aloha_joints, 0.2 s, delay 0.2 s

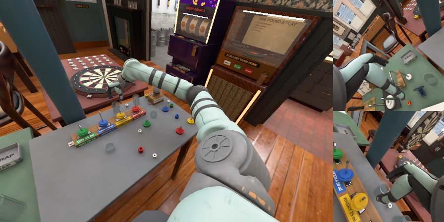R joints 53 67 -32 86 97 -73 35, 600 -334 115, -3 15 -99, 98 21 0, 51, tips 12 7 105, 17 71 105, 3 71 105. L joints 97 75 -61 113 109 -101 93, 516 205 284, 0 0 -100, -100 0 0, 81, tips 13 10 103, 18 -89 104, 3 -90 105. Torso joints 233. Base. Head -52 37. Camera 118 -69 515, 40 -63 -67, -78 -61 11
[1.692, 1.308, -1.062, 1.973, 1.897, -1.760, 1.620, 1.00, 0.013, 0.010, 0.103, 0.018, -0.089, 0.104, 0.003, -0.090, 0.105, 0.924, 1.175, -0.561, 1.507, 1.689, -1.278, 0.612, 0.64, 0.012, 0.007, 0.105, 0.017, 0.071, 0.105, 0.003, 0.071, 0.105, 0.233, 0.000, 0.000, 0.000, -0.914, 0.648]

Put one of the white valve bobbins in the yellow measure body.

[1.692, 1.308, -1.062, 1.973, 1.898, -1.760, 1.620, 1.00, 0.013, 0.010, 0.103, 0.018, -0.089, 0.104, 0.003, -0.090, 0.105, 0.902, 1.115, -0.536, 1.243, 1.683, -1.223, 0.199, 0.64, 0.012, 0.008, 0.105, 0.017, 0.071, 0.105, 0.003, 0.070, 0.105, 0.233, 0.000, 0.000, 0.000, -0.914, 0.648]
